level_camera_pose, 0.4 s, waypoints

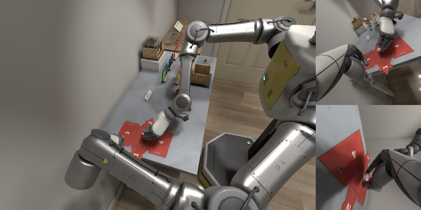R -83 650 409, -71 67 22, -32 -4 -95, 16, tips 14 24 134, 17 65 136, 7 49 68, -11 46 61. L -171 588 283, 2 99 13, -10 13 -99, 16, tips 16 -28 122, 18 -73 123, 7 -47 80, -11 -43 71. Base. Camera 678, -3 74 67, 100 4 0
R479662352429567522468496405016t500500500i500500500m500500500r500500500 L457647321502599513490513401016t500500500i500500500m500500500r500500500 B500500500

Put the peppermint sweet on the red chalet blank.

R478666351429567521468496405001t501510498i502490497m500499500r500499500 L458649321503598517481518403016t499500500i500501501
